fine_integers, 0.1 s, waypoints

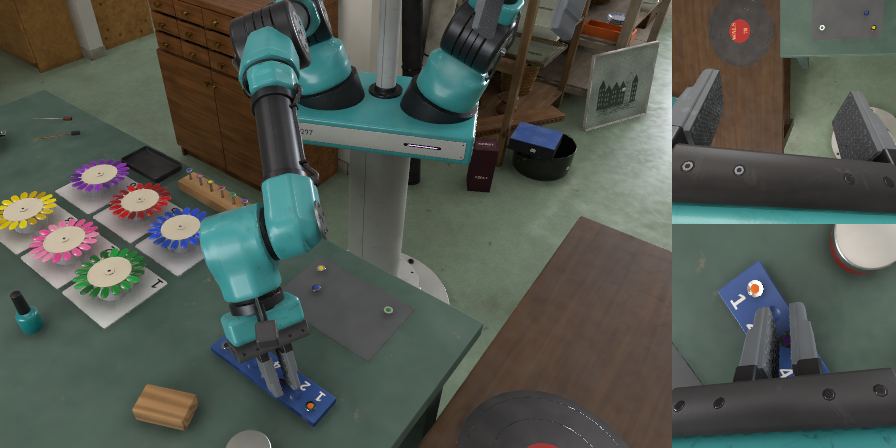R 901 26 32, 43 39 -81, 67 -75 0, 13. L 588 252 402, 59 -13 -80, -53 -81 -26, 94. Camera 1280 195 644, -74 -19 -65, -24 97 0
90130,2584,3191,-26150,-9959,-8377,1308,58821,25240,40171,-27516,9414,-9728,9400

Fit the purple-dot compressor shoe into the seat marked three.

90130,2582,3091,-26149,-9962,-8381,2008,58819,25240,40174,-27516,9414,-9729,9400
